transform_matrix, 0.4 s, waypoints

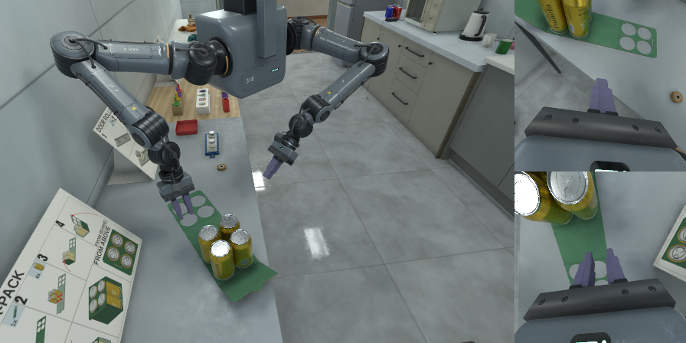R 229 -502 118, 23 -4 -97, -16 -99 0, 24. L 295 -191 124, -9 -70 -71, -99 13 0, 0. Base. Camera 843 -756 784, -57 53 -63, 70 72 -2
right matrix: 0.959 -0.157 0.235 0.229 -0.153 -0.988 -0.036 -0.502 0.238 -0.001 -0.971 0.118; gripper: 0.024
left matrix: -0.086 -0.992 -0.093 0.295 -0.701 0.126 -0.702 -0.191 0.708 0.005 -0.706 0.124; gripper: 0.000
base: 0.000 0.000 0.000

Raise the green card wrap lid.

right matrix: 0.965 -0.156 0.211 0.169 -0.153 -0.988 -0.031 -0.502 0.213 -0.002 -0.977 0.053
left matrix: -0.086 -0.992 -0.092 0.296 -0.701 0.126 -0.702 -0.191 0.708 0.004 -0.706 0.124; gripper: 0.001
